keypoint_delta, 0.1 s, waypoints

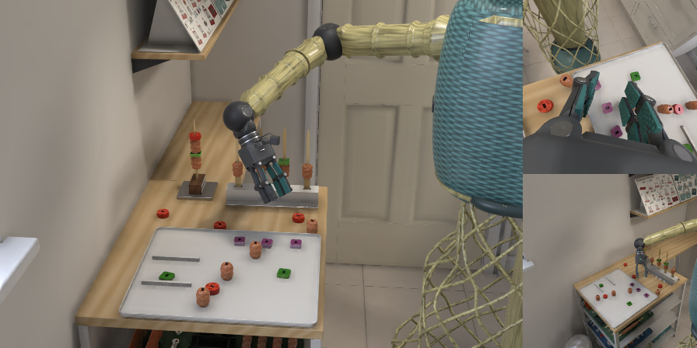R 37 880 1735, 44 79 -43, -70 0 -72, 46. Base. Camera 1049, 0 43 90, 100 0 0

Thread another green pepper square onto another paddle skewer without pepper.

R503509466503501515513500507
